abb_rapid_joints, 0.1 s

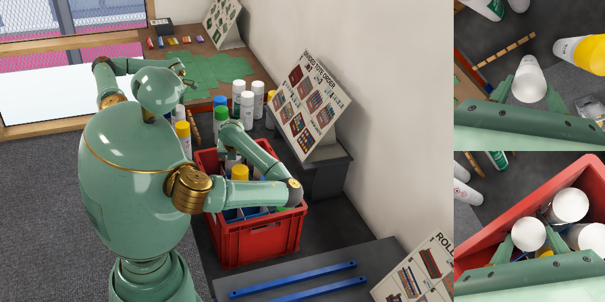R joints 81 24 -77 124 93 -105 -100, 420 5 210, 28 31 -91, 75 -67 1, 63. L joints 115 79 -113 107 -119 98 -64, 436 441 191, 0 0 -100, -87 -49 0, 63. Torso joints 270. Base. Camera -332 -957 1264, 46 61 -64, 80 -59 1
T_ROB_R: MoveAbsJ [81.3,23.9,-77.2,124.4,92.7,-105.5,-99.7], vmax, fine, tool0;
T_ROB_R: g_MoveTo 63.2;
T_ROB_L: MoveAbsJ [115.5,79.4,-112.6,106.6,-119.4,98.3,-64.3], vmax, fine, tool0;
T_ROB_L: g_MoveTo 62.8;
Set_torso [270.2];
Set_base [0.0,0.0,0.0];

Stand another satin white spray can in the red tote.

T_ROB_R: MoveAbsJ [79.3,23.9,-76.6,124.3,91.6,-106.2,-100.1], vmax, fine, tool0;
T_ROB_R: g_MoveTo 53.3;
T_ROB_L: MoveAbsJ [115.1,79.4,-112.7,106.6,-119.3,97.6,-64.0], vmax, fine, tool0;
T_ROB_L: g_MoveTo 52.8;
